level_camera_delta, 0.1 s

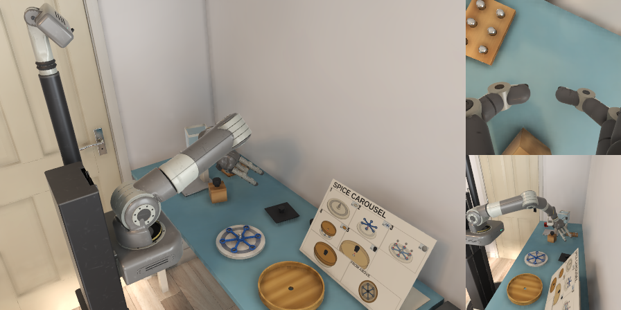R -29 997 1667, 38 86 35, 77 -9 -63, 32, tips 0 -29 158, 30 122 159, 0 26 160, -30 125 157. Camera 1073, -3 47 88, 100 5 0

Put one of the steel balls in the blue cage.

R494510552502487499501t500500500i500503497m500500501r500500500
